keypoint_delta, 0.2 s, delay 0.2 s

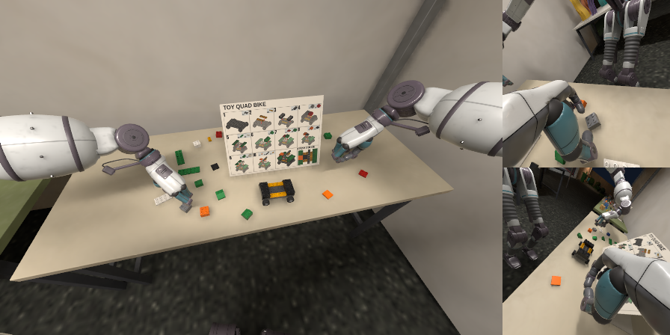R 347 478 428, 0 100 1, -99 0 -16, 0, tips 24 48 132, 29 67 135, 9 55 80. L -264 555 304, 0 100 1, -87 0 49, 26, tips 24 -26 133, 25 -90 135, 9 -54 93. Base. Head 6 51. Camera 605, 0 77 63, 100 0 0

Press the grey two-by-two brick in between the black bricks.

R500499500t501510495i501491495m500500499 L518529488497499502504499496t500500500i500500500m500500500 B500500500
